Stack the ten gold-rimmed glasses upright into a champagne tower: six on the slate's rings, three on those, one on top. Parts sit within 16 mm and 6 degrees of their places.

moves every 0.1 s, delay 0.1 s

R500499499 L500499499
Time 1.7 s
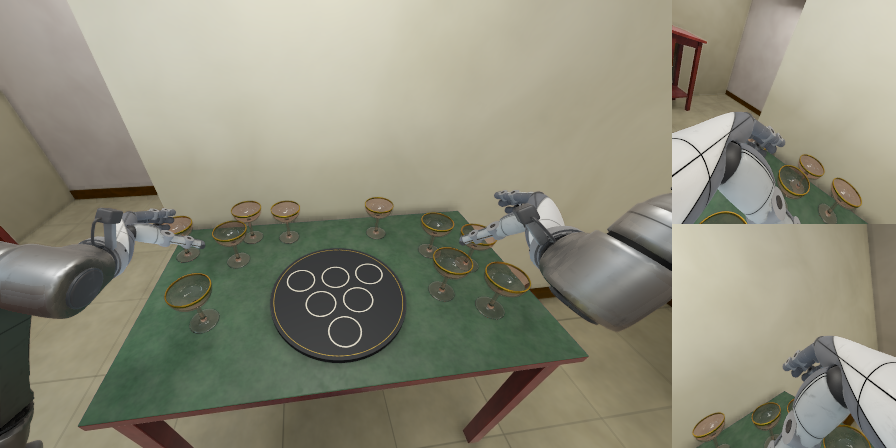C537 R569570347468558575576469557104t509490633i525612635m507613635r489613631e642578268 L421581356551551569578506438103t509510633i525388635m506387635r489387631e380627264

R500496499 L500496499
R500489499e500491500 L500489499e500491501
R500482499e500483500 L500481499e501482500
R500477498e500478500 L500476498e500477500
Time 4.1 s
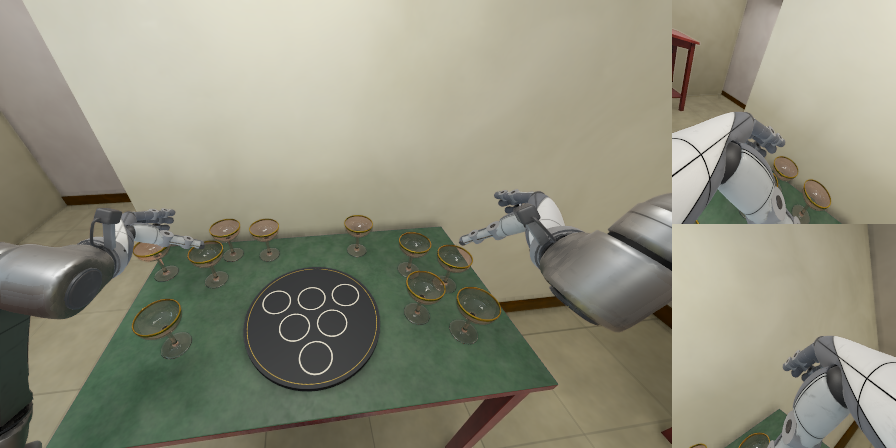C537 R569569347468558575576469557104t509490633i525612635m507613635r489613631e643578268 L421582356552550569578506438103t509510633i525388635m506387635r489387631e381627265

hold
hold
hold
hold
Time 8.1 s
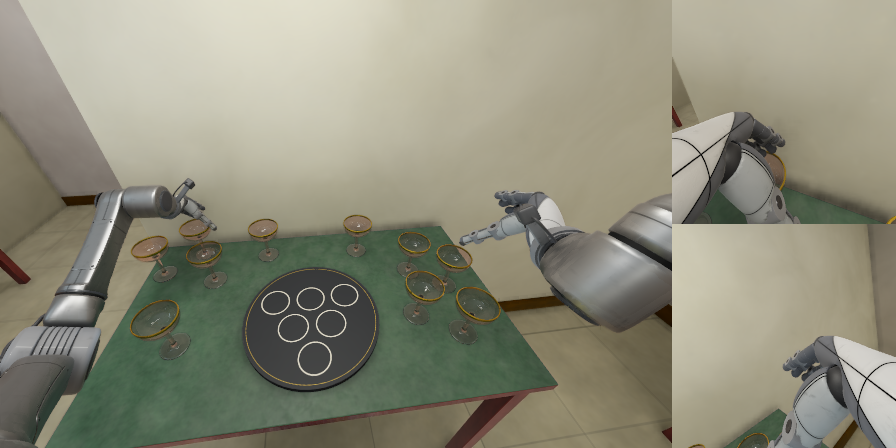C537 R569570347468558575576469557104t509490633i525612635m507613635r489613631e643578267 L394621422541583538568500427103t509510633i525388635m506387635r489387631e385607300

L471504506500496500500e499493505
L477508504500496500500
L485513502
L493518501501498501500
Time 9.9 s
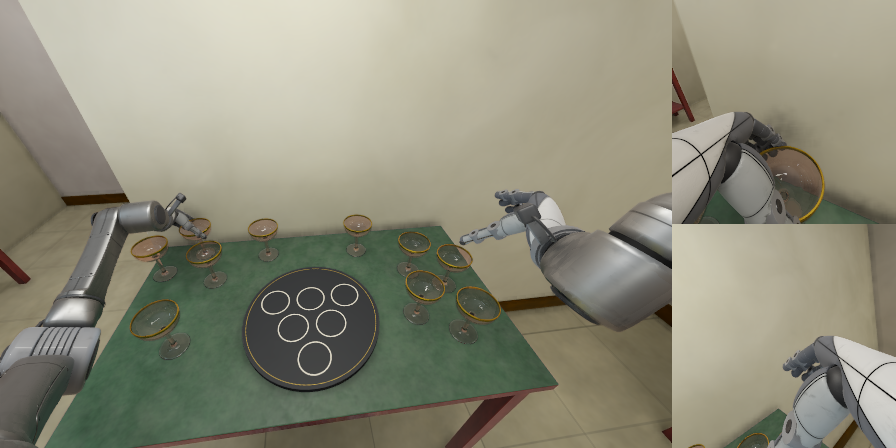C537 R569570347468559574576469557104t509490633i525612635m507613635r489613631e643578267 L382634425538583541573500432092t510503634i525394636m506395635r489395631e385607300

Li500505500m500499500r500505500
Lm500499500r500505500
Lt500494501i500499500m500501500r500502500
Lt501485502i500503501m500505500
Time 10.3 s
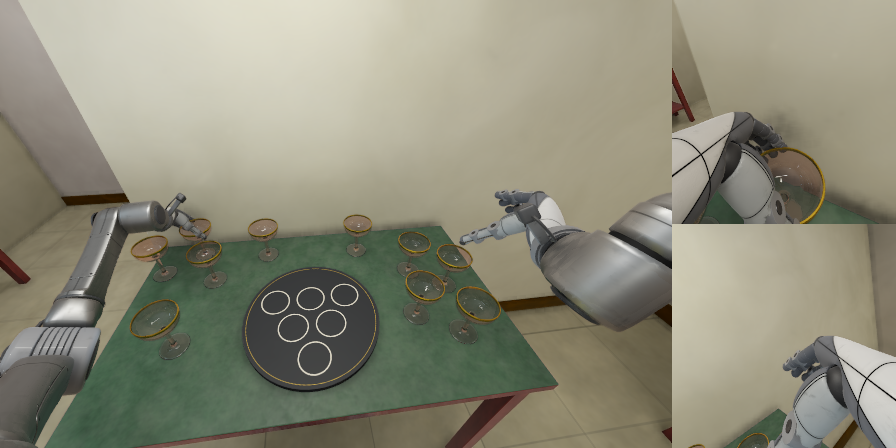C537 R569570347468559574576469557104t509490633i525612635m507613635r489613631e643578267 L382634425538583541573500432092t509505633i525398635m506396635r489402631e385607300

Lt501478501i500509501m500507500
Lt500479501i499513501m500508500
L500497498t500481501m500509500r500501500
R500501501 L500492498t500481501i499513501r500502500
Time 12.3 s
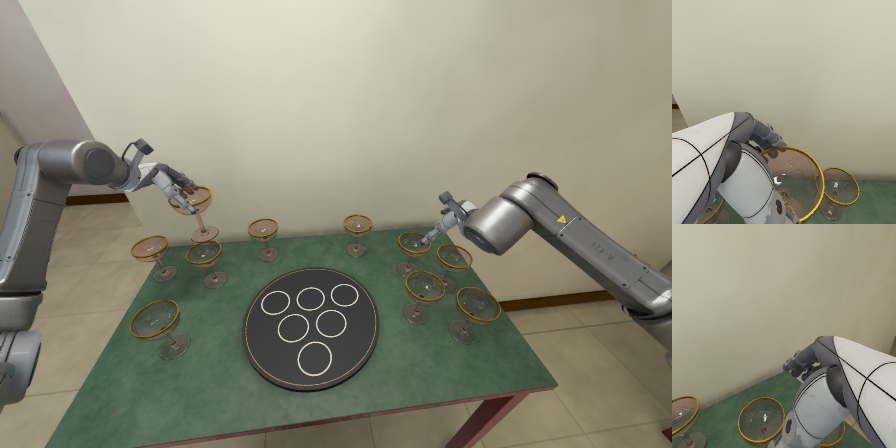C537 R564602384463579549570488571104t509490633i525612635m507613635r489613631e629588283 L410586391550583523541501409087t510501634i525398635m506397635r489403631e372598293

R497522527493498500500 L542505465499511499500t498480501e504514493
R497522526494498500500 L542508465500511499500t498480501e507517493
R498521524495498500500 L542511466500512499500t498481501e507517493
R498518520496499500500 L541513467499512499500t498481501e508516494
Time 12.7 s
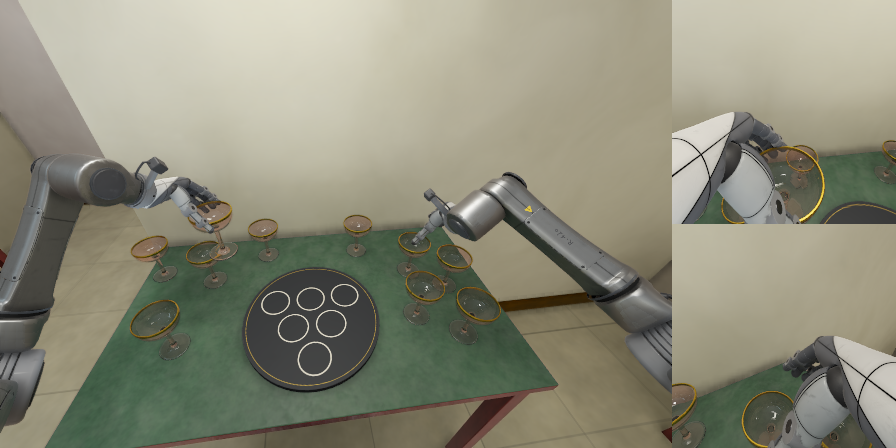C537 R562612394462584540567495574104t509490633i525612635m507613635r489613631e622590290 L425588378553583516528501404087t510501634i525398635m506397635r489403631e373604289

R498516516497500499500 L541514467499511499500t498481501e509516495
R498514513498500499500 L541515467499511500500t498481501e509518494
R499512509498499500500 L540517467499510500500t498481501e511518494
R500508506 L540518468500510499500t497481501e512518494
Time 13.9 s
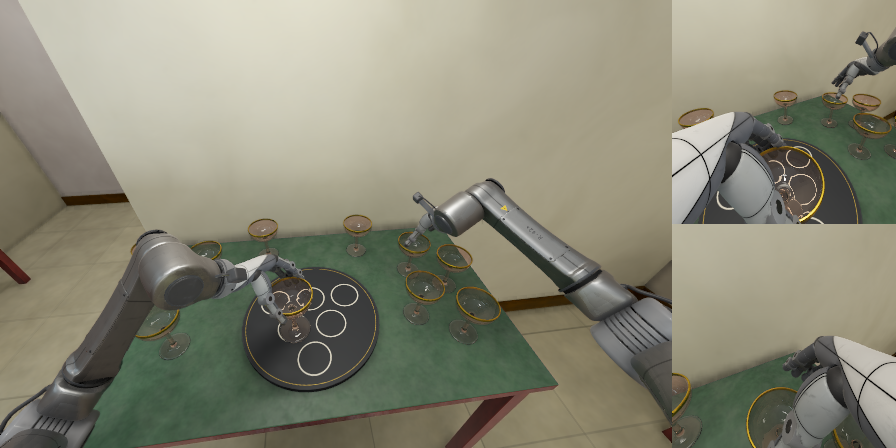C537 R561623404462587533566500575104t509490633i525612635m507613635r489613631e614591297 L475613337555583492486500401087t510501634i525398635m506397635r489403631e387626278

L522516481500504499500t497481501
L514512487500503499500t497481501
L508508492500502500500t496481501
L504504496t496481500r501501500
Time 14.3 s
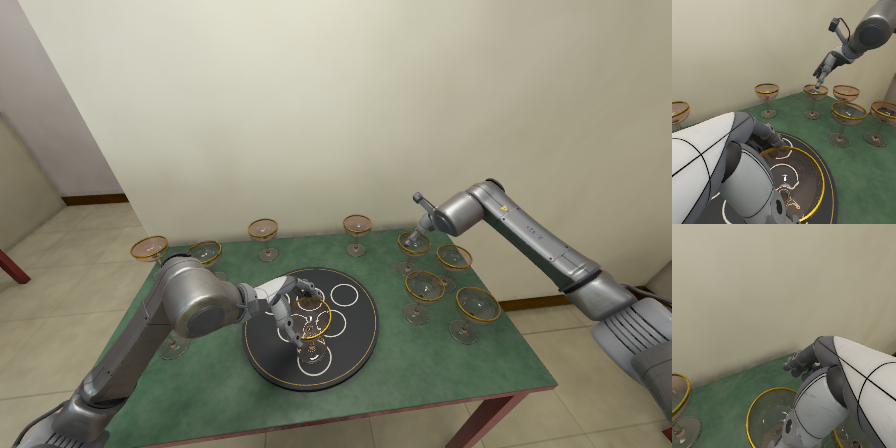C537 R561623404462587533566500575104t509490633i525612635m507613635r489613631e614591297 L485621328555583489479500402087t510501634i525398635m506397635r489403631e391631274

Lt496481500
Lt496481501
Lt496481501
Lt496481501
Lt496480501
R500498498 Lt496480501
Lt496480501
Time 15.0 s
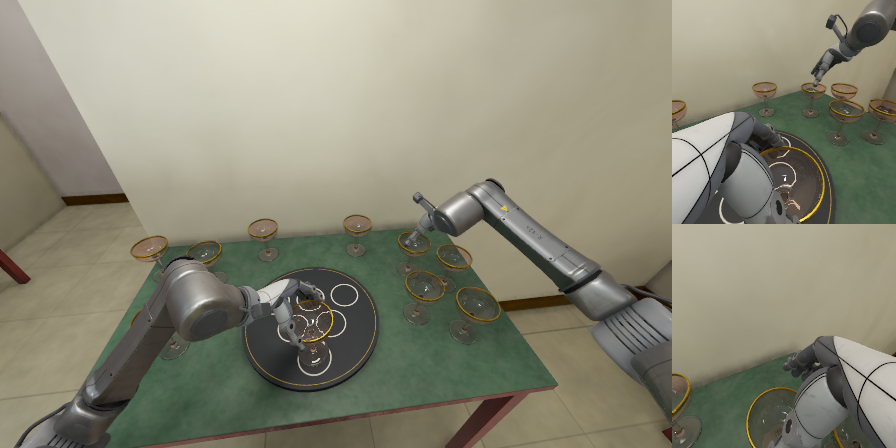C537 R561623404462587533566500575104t509490633i525612635m507613635r489613631e614591297 L486622328555583488479500402087t510501634i525398635m507398635r489403631e392632274

Lt496480501
Lt496480501
Lt496480501
Lt496480500i500512501
R500501499 L500501499t496480500
R500507499 L500506499t496481500e503504495
R500513499 L501510499500500501500t496481501e503505493
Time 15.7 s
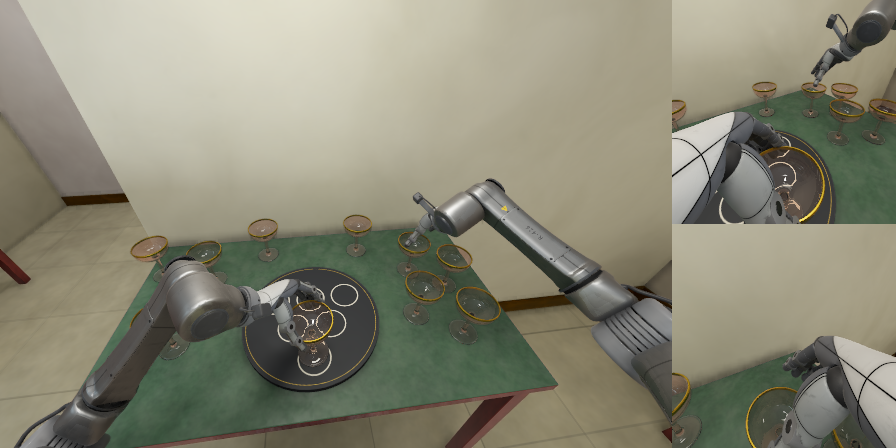C537 R561623404462587533566500575104t509490633i525612635m507613635r489613631e614591296 L486622328554583488479500402087t510501634i525398635m507398635r489403631e392632274

R500516499 L501513499501500502500t496481501e502504493
R501515499 L501514500t496481501
R500513499 L500512500500500501500t496480501m500507500
R500510499 L500508499t496480501
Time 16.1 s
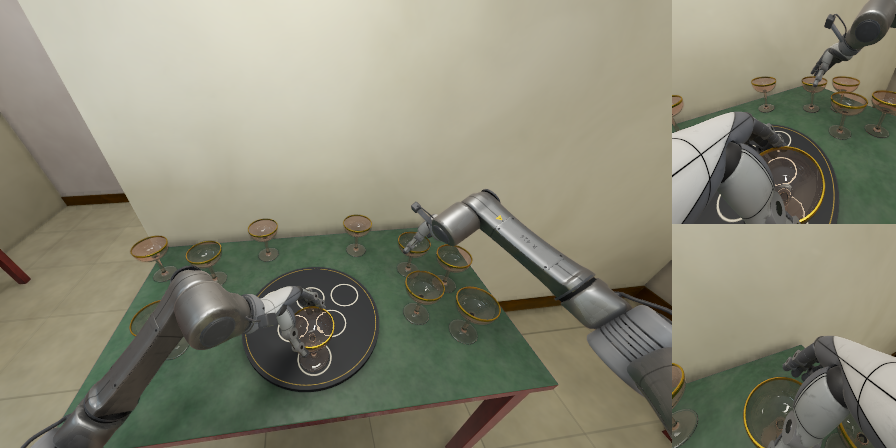C537 R561630404462587533566500575104t509490633i525612635m507613635r489613631e614594295 L487629328553584489479500402087t510501634i525399636m507398635r489403631e392634270

R500507499 L500505499t496480501r499501500
L500502499t496480501
R500500499 Lt496480501
Lt496480501
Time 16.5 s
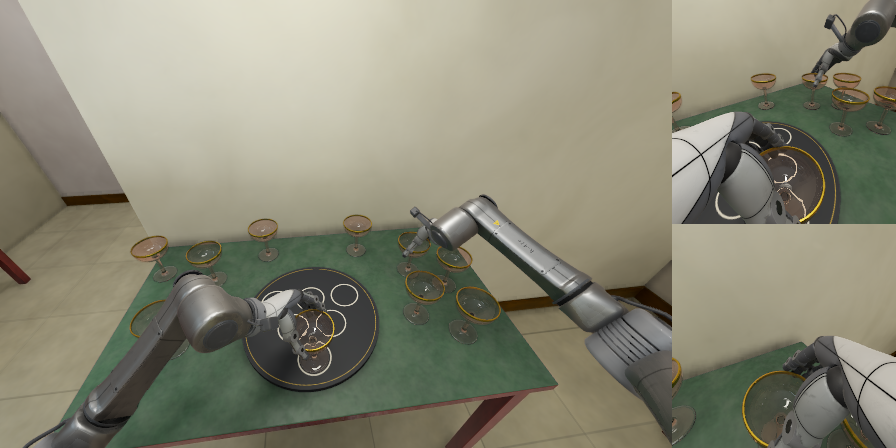C537 R561633404462587533566500575104t509490633i525612635m507613635r489613631e613596295 L487631328553584488479500402087t510501634i526399636m507398635r489403631e392634268

Lt496480500
Lt496480500r501500500
R500499499t500503501i500497501m500497500r500497500 L500500499t498490501i499506501m500504500
R500501499t501507501i500493501m500493500r500493500 Lt500500501i500501500m500501500r499500500
R500501499501500500500t501504500i500496500m500495500r500495500 Lt500501500i500499500m500499500r499499500
Rt501504500i500497499m500495500r500495500
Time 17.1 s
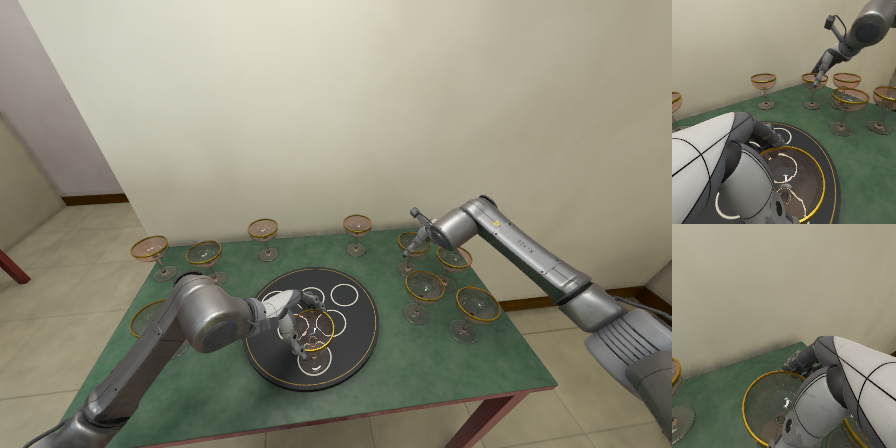C537 R561634404462587533566500575099t509493634i525608636m506609635r489609631e613596295 L487631328553584489479500402089t510503634i526398636m507398635r489403631e392634268

Rt501503500i500497500m500495500r500495500 Lt500499500i500499500m500499500r500498500
R500499499t501505500i500495500m500495500r500495500 Lt500500501i500499500m500498500r500498500
Rt500499500i500499500m500495500r500495500 Lt499504500i500495500m500495500r500495500
Rt500504501i500499500m500499500r500496500 Lt499507499i499492500m500492500r500490500
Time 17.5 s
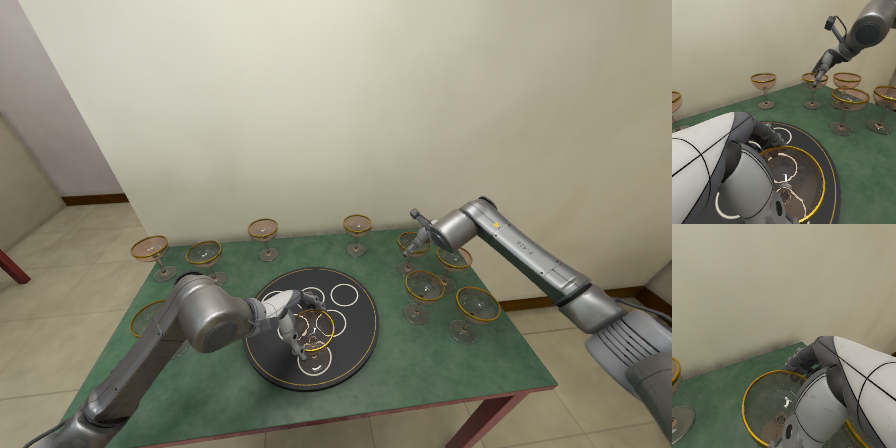C537 R561634404462586533566500575090t510498634i525604635m506603635r489603631e613596295 L487631328553584488479500402092t510504634i526396635m507396635r488401631e392634268

Rt500513502i500495501m500498500 Lm499493500r500488500
Rt501522501i499490501m500496500 Lt500502500i499497500
R500497499t500521501i499488502m500494500 L500496499r501496500
R500493499500499500500t500519500i499486501m500492500 L500490499
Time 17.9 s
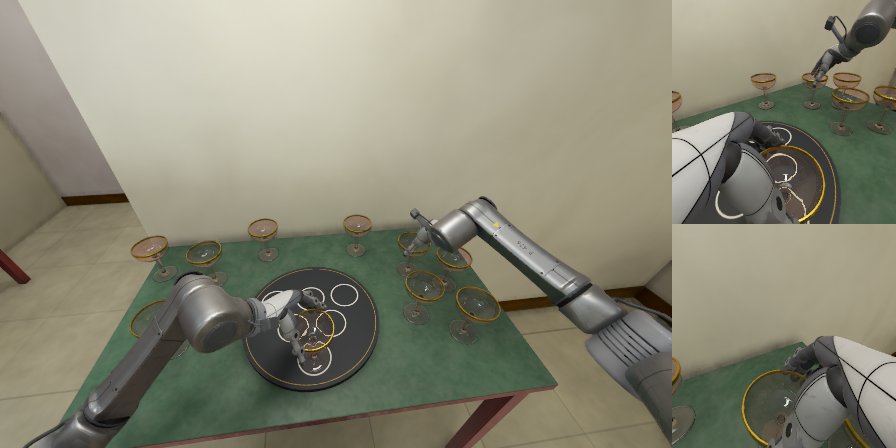C537 R561634404462586533566500575087t510500634i525604635m507603635r489599631e613596295 L487631328553584488479500402103t509511633i525388635m507388635r488388631e392634268

R497488497500498500500t500517501 L498484500r500499500
R493484493500496500500t500517500 L496479501500498500500e502495514
R486483487500494500500t500518501e502498500 L488478507500496500500e500494513
R479485482500492500500t500519501e501501498 L478482515500494501500
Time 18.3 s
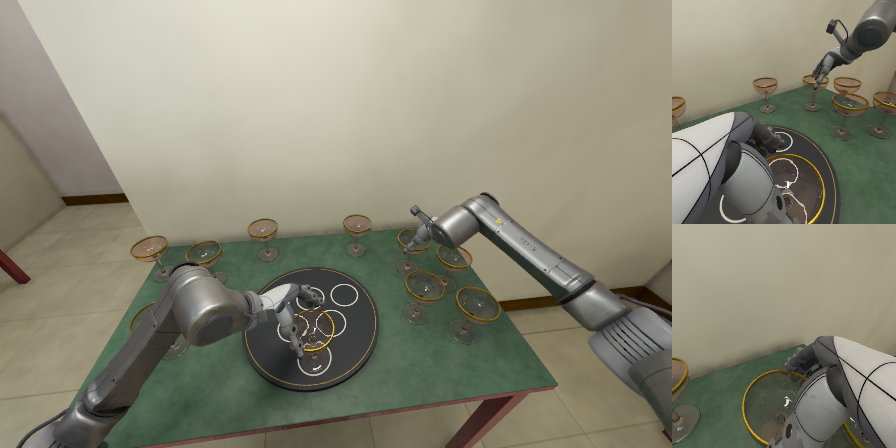C537 R560630402461586532563500577086t510501634i525603635m507603635r489599631e614595295 L486625328553584489480500402103t509510633i525390636m506387635r489387631e392633272

R473489478500489500500t500519501i499488502 L469487522500492501500
R469491475500487500500t500519501 L463490527500490500500
R468492474500486500500t499519501 L459493529500489500500e485491497
R469493474500485500500t499519501 L458494529501488501500e487492497
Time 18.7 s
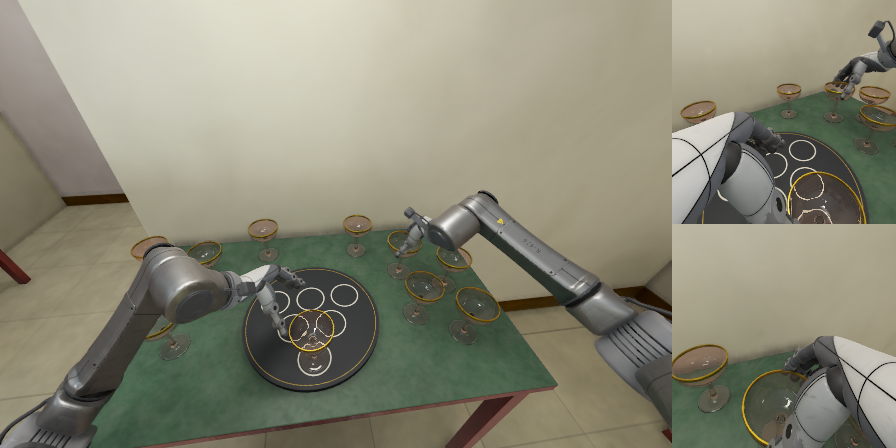C537 R549626394457587526551499586087t510501634i525604636m507603635r489599631e616595293 L474619338553585495491499400103t509510633i525390636m506387635r488387631e386628274

R471494475500485500500t499519501 L459495529501487501500e488492498
R472494476500486500500t499519501 L459496529500486501500e490492499
R472495476499486500500t499519501 L459497530500486501500e492492500
R471495476499485501500t499519500 L459498530500486501500e493493501
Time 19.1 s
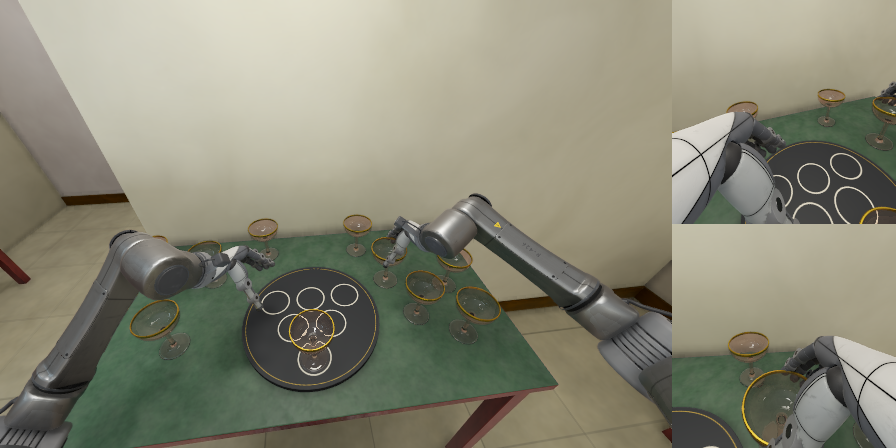C537 R537623384454587518534499594087t510500634i525604636m507603635r489599631e616595293 L458617350553585504508500400103t509510633i525390636m506387635r488387631e381624273

R471495477500485501500t499519500i500487501 L459499529500486502500e494494503
R471496477500485500500t499519500 L459499529500485502500e495494504
R471496476500485500500t499519501 L459500530501485501500e496494505
R470496475500485501500t499519501 L459500530501486501500e498494507
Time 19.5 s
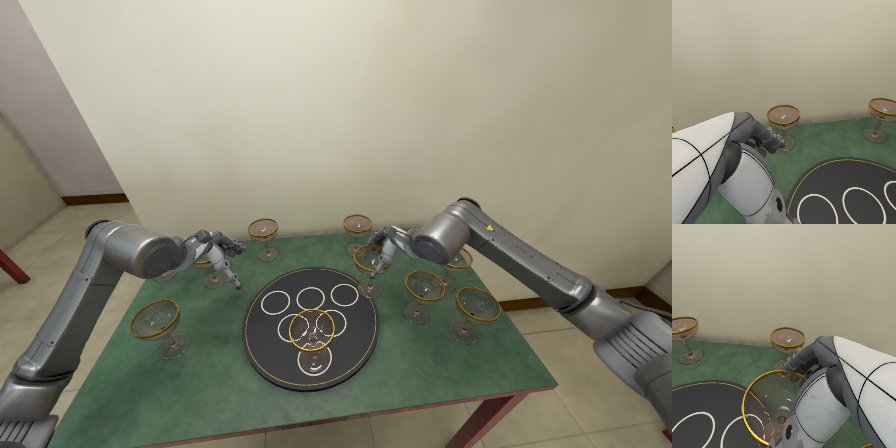C537 R522622373451587506510499600086t510501634i525603636m507603635r489599631e615595294 L437617366549586515531499405103t509510633i525390636m506387635r488387631e378621274

R470496474499486501500t499519501 L460501530500487502500e499494509
R470496474499487500500t499519501i499488501 L460502530500487502500e500493510
R471497476500488500500t499519501 L461504529501488501500e500494509
R473498478500489500500t499519501 L463505527501489501500e501495510
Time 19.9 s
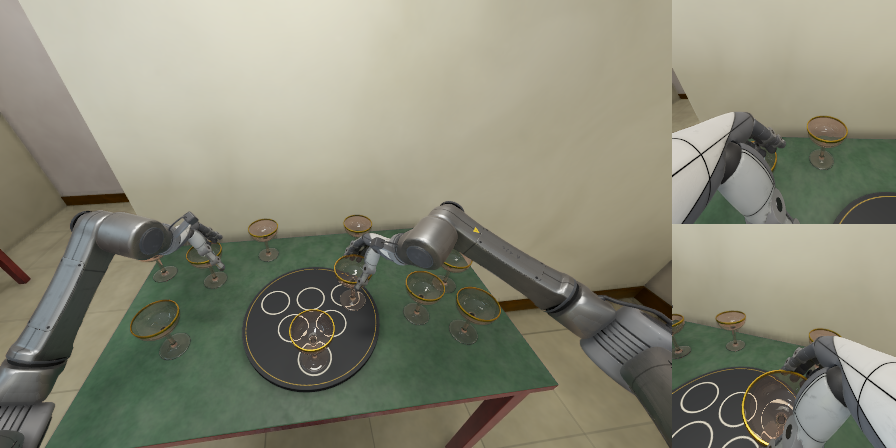C537 R509621362451587495489500599087t510500634i525603636m507603635r489599631e611596296 L419618380545586524549499413103t509510633i525390636m506387635r488387631e377618277

R478499481500491500500t499519501 L468507524501491501500e502496510
R482500484500493501500t499519500 L474508520500493501500e503497509
R488502488500495501500t499519500 L482507514500495501500
R493503492t499519501 L489507508501496501500
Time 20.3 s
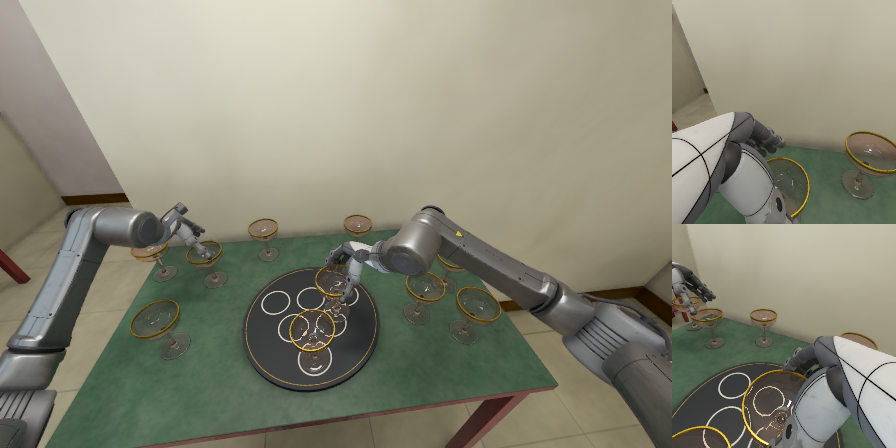C537 R499621353452587488475499597086t510500634i525603635m507603635r489599631e607597299 L405621391541586529559499420103t509510633i525390636m506387635r488387631e377616280

R496503495500499500500t499519501 L495506504
R499501497500499500500t499519501
Rt499519501
Rt499519501
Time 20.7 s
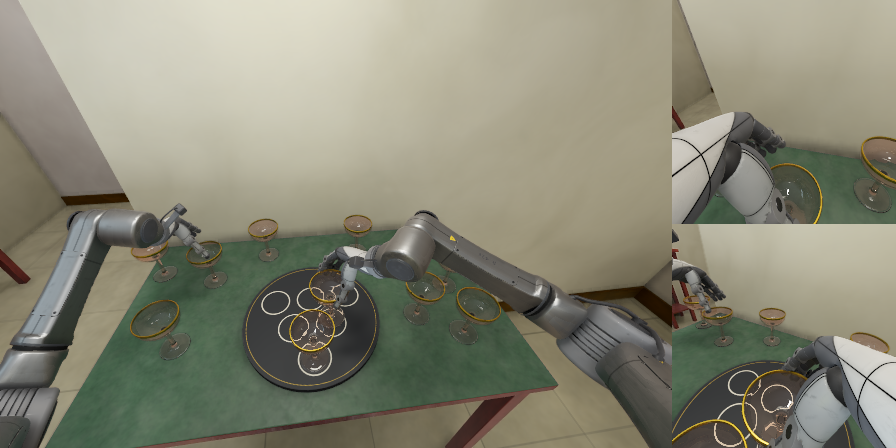C537 R496623351452587487472499596086t510500634i525603635m507603635r489599631e606598299 L401623394539586531562500422103t509510633i525390636m506387635r488387631e377616280

Rt499519501
Rt499519500
Rt499519500
Rt499519501
Rt499519501
Rt498519501
Rt499519501
Rt498519501
R502499499t498519500 L500499499
R502503499t498519500 L500503499
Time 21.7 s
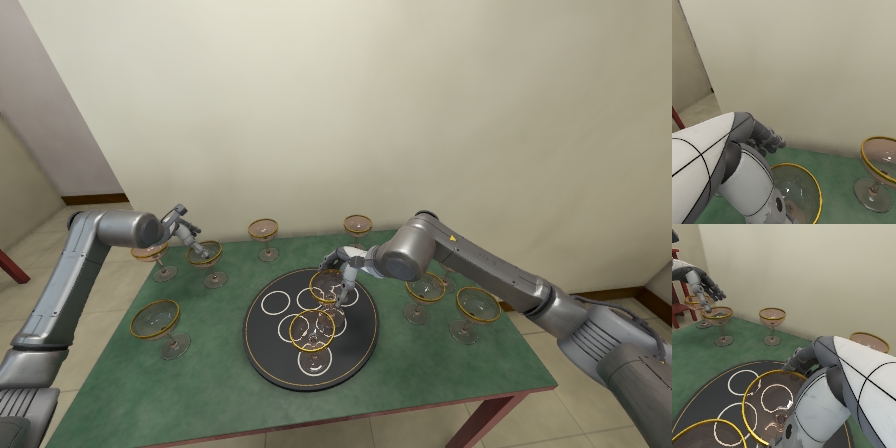C537 R496623351452587487472500596087t510500634i525603635m507603635r489599631e606598299 L402623394539586531562500422103t509510633i525390636m506387635r488387631e377616280

R501508499t498519500 L501509498
R501511499t498519501 L501514498500499501500
R501513499t498519501 L500515499e506508498
R501512499500501500500t498519501 L500513499
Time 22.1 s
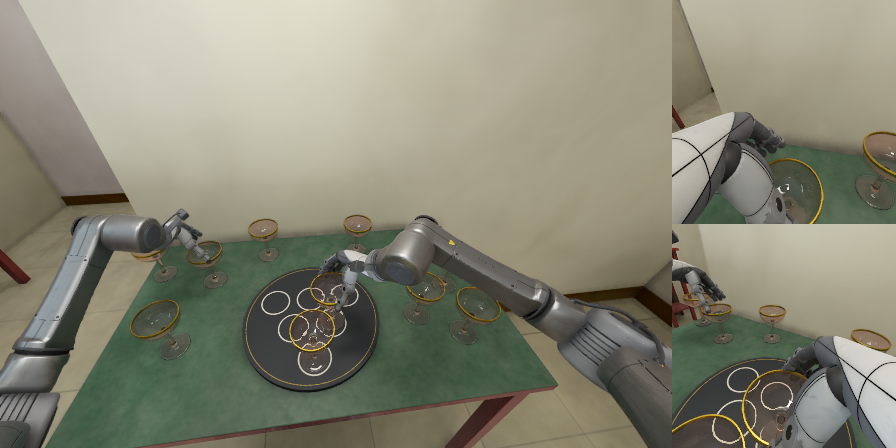C537 R497626352452587487472500596086t510501634i525603635m507603635r489599631e606600298 L401627394539587532563500422103t509510633i525390636m506387635r488387631e378618279

R501509500t498519501 L501511498
R501505500t498519500 L501507498
R501503499t498519500 L501504499
Rt498519500 L501501499500500500500
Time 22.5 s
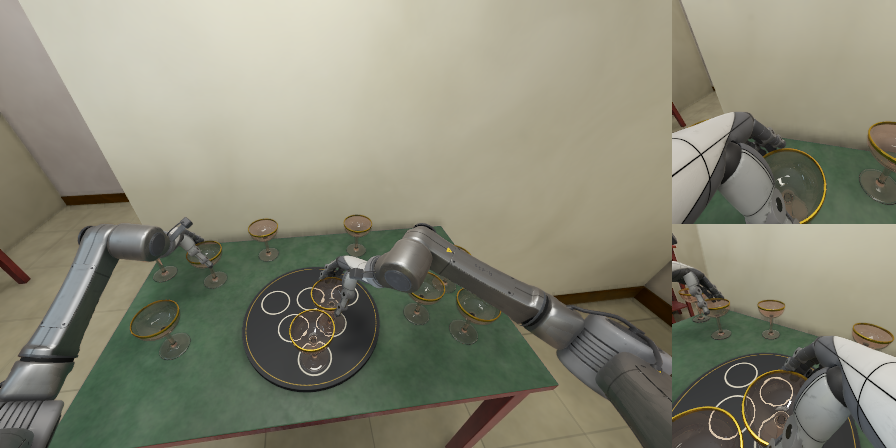C537 R497630352452587487473500596087t510500634i525603635m507603635r489599631e606602297 L401632394538587532563500422103t509510633i525390636m506387635r488387631e379620277

Rt498519501 L501499499
Rt498519501
Rt498519501
R501500499t499514501i499491501m500495500 Lt501496501i500499500m500502500r500502500
Rt499505500i500497500m500498500 L501500499t501493501i500503500m500505500r500506500
Rt500499500i500501500m500501500 L501501499500500499500
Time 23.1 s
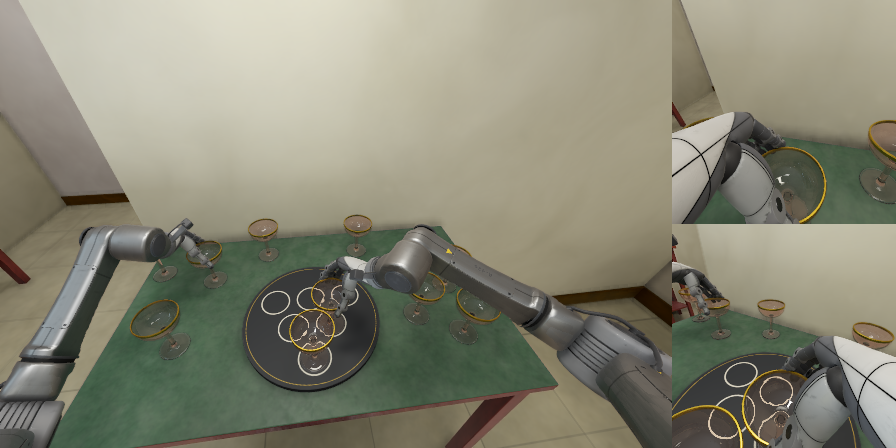C537 R497631352452587487473499596087t510500634i525603635m507603635r489599631e606602297 L401633394538587531563500422103t509509633i525390635m506388635r488387631e379620277

Rr500501500 L501501499t501496500i500504500m500505500r500505500
Ri500501500m500501500r500502500 Lt500501500i500499500m500505500r500505500
Rt500500501m500501500 Lm500505500r500505500
Rt500498500i500503500m500503500r500504500 Lm500505500r500505500
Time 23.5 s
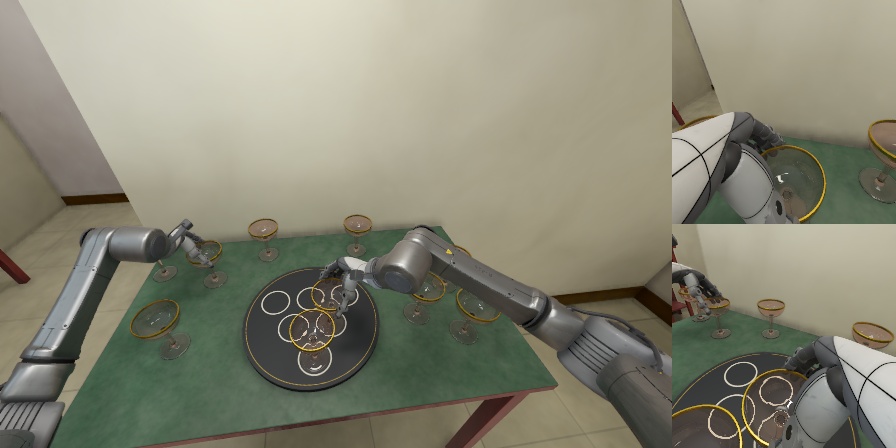C537 R497631352452587487473500596091t510498634i526605635m507604635r489600631e606602297 L401634394539586531563500422094t510504634i525392635m506395635r489395631e379620277

Rt499494500i499503501m500506500r500509500 Lm500505500r500505500
Rt499492499i499506500m500508500r500510500 Lt500497500i500502500m500501500r500501500
Rr500508500 Lt500488502i500506501m500501500
Rt500498500 Lt500480502i500510502m500504500
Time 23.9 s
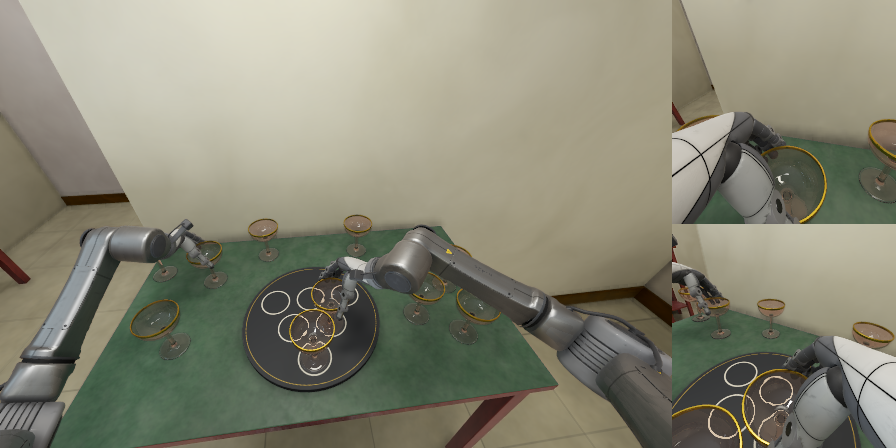C537 R497631352452587487473500596103t509491633i525610635m507610635r489609631e606602297 L401634394539586531563500422094t509505634i525392636m506398635r489400631e379620277

Rr500502500 Lt500480502i500510502m500507500
R500498499 L501498499t500482501i499512502m500509500
R500494499 L501493499500501500500t499483501r500501500
R501488499 L503486498500502500500t499483501
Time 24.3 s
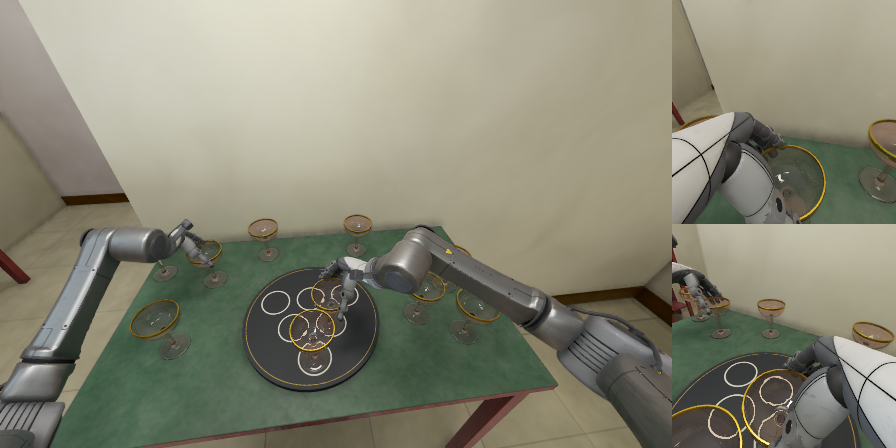C537 R497631352452587487473500596104t509490633i525611635m507613635r489613631e606602297 L401634394539586531563500422089t510500635i525393636m506397635r489399631e379620277

R503481499500502500500 L512482492500504501500t499483501e499497503
R507477499500504499500 L522481485500506501500t499483501
R517480500500507499500 L532484479500509500500t499483501
R527485502500509499500e515494493 L539486475500512500500t499483501e501503496
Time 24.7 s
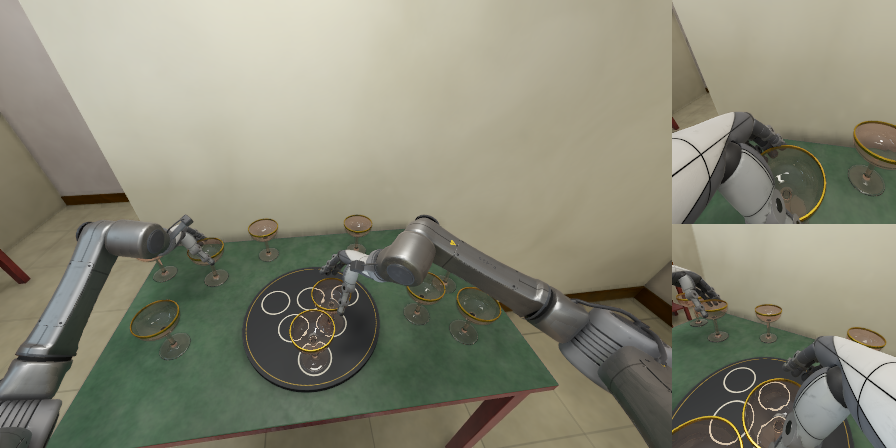C537 R498624352452587488476500597104t509490633i525611635m507613635r489613631e607598298 L406628391540587529558500419088t510500635i525394636m506397635r489400631e378619277

R537490503500512499500 L543489472500514500500t499483501e503505496
R543493504500515499500 L545491472500515499500t499483501e502504497
R544495505500516499500 L546492471500516499500t499483501e502504498
R542496505500516498500 L545493471499516499500t498483501e504503500
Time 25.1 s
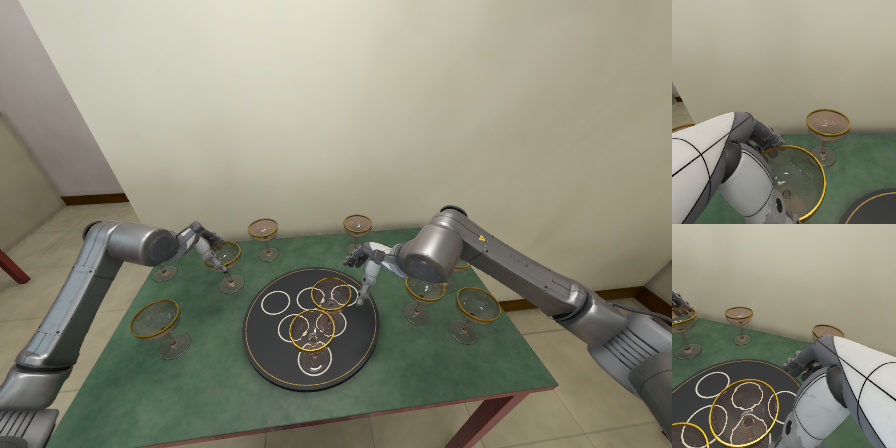C537 R512619354452588497494500600104t509490633i525611635m507613635r489613631e615596293 L424624379545587521542500409088t510500634i525394636m506397635r489400631e378621275

R541498504499517498500 L545493472499516499500t498483501e505503503
R541498504499517498500 L546493472500517500500t498483501e506503505
R542500504500516498500 L545494472500516500500t498483501e507504506
R542500505500516498500 L545495472500516499500t498483501e509504508
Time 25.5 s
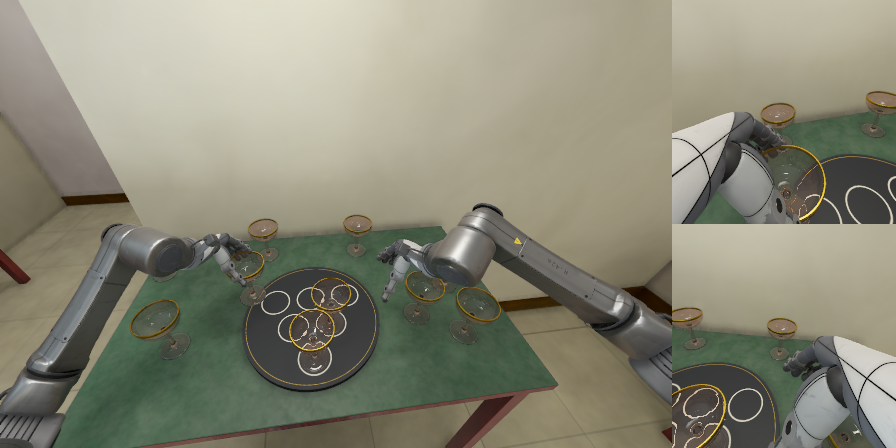C537 R530619357454589508519501598104t509490633i525611635m507613635r489613631e624593286 L443621367549587510519500402088t510500634i525394636m506397635r489400631e380622275

R542502505500516498500 L544495472499514499500t498483501e511505509
R540503504500514498500 L541496474499512500500t498483501e512505509
R533504503500511499500 L534498478500510500500t498483501e511505508
R526506503500508499500 L528500483500508499500t498483501e510505506
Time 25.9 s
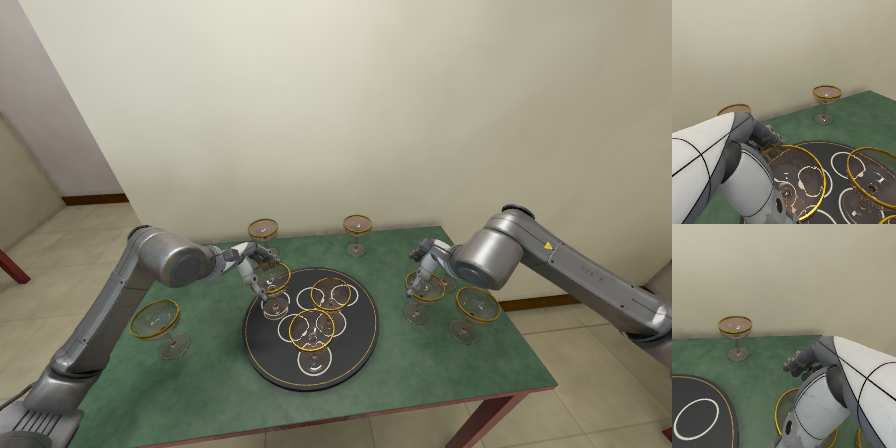C537 R549620359459590518541500591104t509490633i525611635m507613635r489613631e631591279 L462620354550587499499500400088t510500634i525394636m506397635r489400631e384624278

R517507502500505499500 L519503488500505499500t498483501e508505503
R510507500500504499500 L511504492500503500500t497483501e505504500
R504504499 Lt497483501
L501499498t497483501
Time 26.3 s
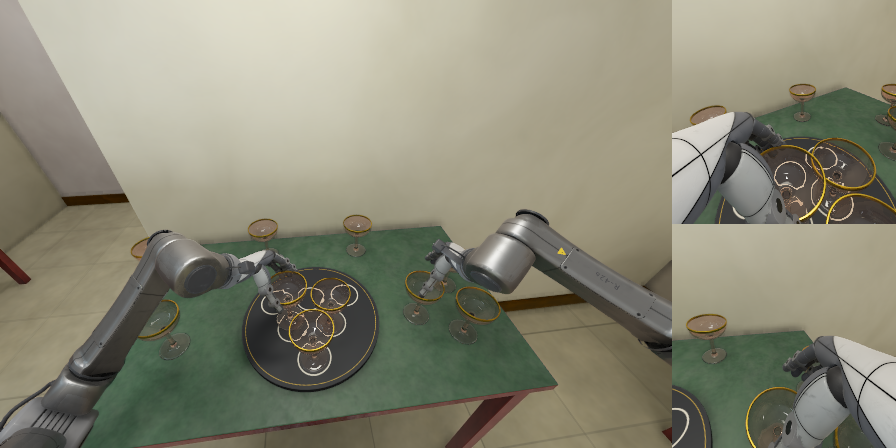C537 R556622361462590521548500588104t509490633i525611635m507613635r489613631e633592275 L470621349550587496491500400088t510500634i525394636m506397635r489400631e387626279

L500499499500500499500t497483501i500512502
Lt497483501
R500499499 Lt497483501
Lt497483501i499511502
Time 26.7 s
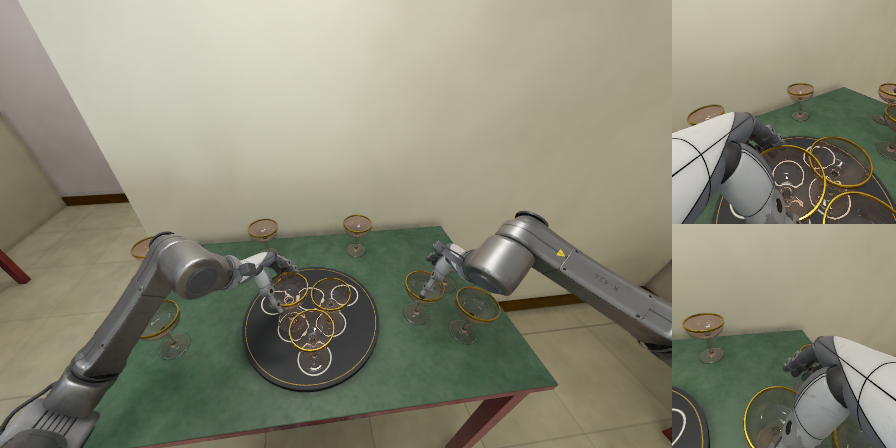C537 R557623361462590521550500587104t509490633i525611635m507613635r489613631e633592275 L471622349550586495490500400088t510500634i525394636m506397635r489400631e387626278

Lt497483501
Lt497483501
R499499499 Lt497483501
Lt497483501
Lt497483501
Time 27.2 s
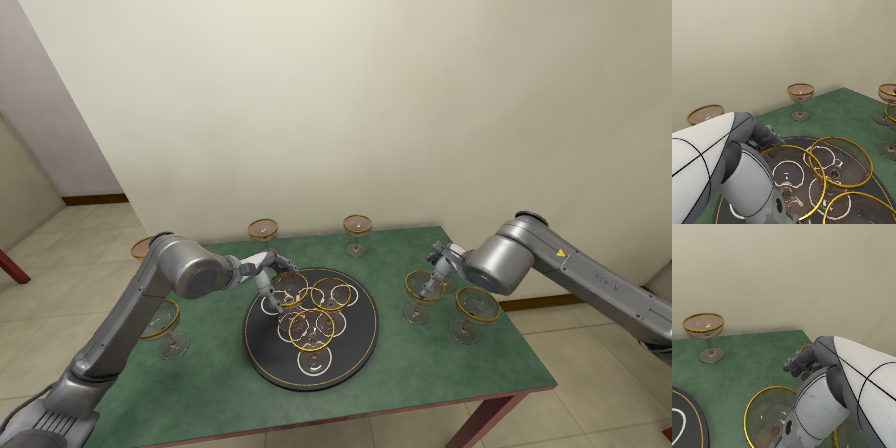C537 R557623361462590521550500587104t509490633i525611635m507613635r489613631e633592275 L471622349550586495490500400088t510500634i525394636m506397635r489400631e387626278

Lt496483501
Lt496483501
R500502499 L500501499t496483501
R500507499 L499506499t496483501
R500512499 L499510499t496483501
R500515499 L499513499500500501500t496483501m501508500
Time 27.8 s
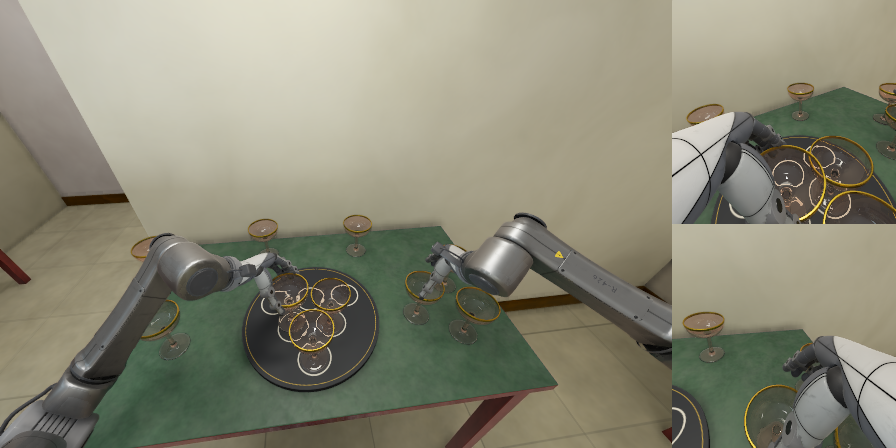C537 R557624361462590521549500587104t509490633i525611635m507613635r489613631e633592275 L471623349550586495490500400088t510500634i525394636m506397635r489400631e387627278

R500515499500500501500 L499513499t496483501
R500513499 L499512499t496483501
R499509499 L499508499t496483501m500508500
R499506499 L500504499t496483501e503504498
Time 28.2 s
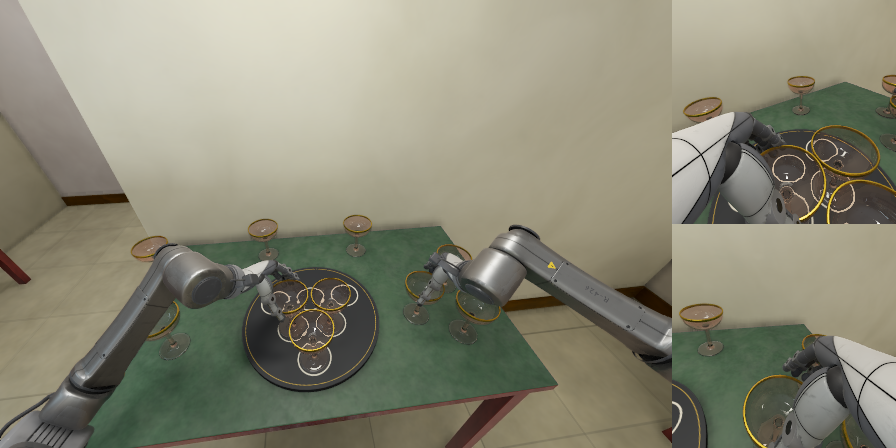C537 R557631361462590521549501587104t509490633i525611635m507613635r489613631e632595273 L470629349549587495490500400088t510500634i525394636m507397636r489400631e386628274

R500503499 L500502499t496483501e504503499
Lt496483501
Lt496483501
Lt496483501
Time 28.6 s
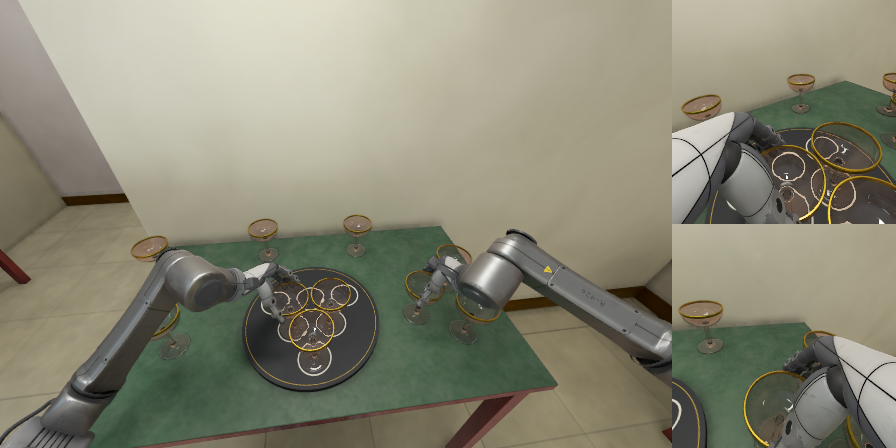C537 R557633361462590521549500587104t509490633i525611635m507613635r489613631e632596273 L470631349549587495490500400088t510500634i525394636m507397636r489400631e387629273

R500499499 Lt496483501
Lt496483501
R500500499t501504501i500499500m499498500r500498500 Lt497487501i499509502m500506500
R500501499501500500500t501507501i500496500m499495500r500495500 Lt499496500i500503500m500502500
R500502498i500498500m500495500 Lt500501500i500499500m500499500
Rt501504500i500505498m500495500r500495500 Lr500499500
R500501499t500499500m500495500r500495500 Lm500499500r500498500
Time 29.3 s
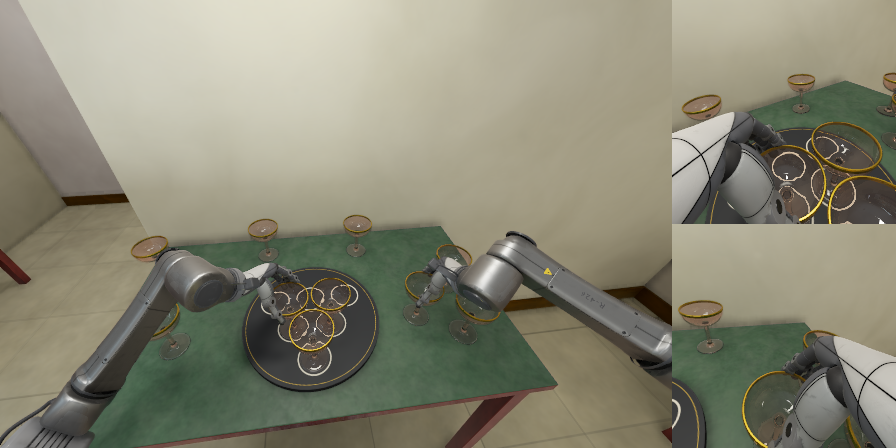C537 R557634361462590522549500587097t509495634i524606637m506609635r489610631e632597272 L470631349549587495490500400090t510502634i525393636m507397636r489400631e387629273

Rm500495500r500495500 L500500499499501500500t500500501i500499500m500499500
Rm500495500r500495500 Lt500502500i500498500m500497500r500496500
Rm500495500r500495500 L500499499500500500500t499505499i500498500m500493500r500493500
Rm500495500r500495500 Lt499506499i499498500m500493500r500491500
